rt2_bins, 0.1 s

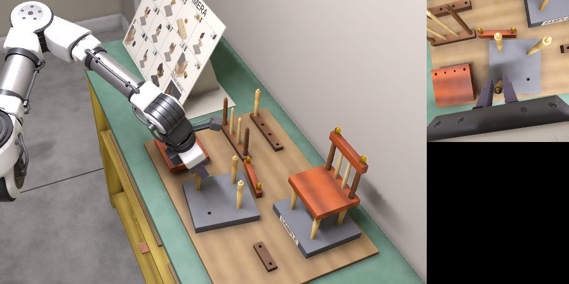R 672 10 102, 37 1 -93, 3 -100 0, 21. Base. Camera 323 -761 1020, 32 64 -70, 90 -43 2

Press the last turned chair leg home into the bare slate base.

0 128 129 141 128 128 128 207 128 128 128
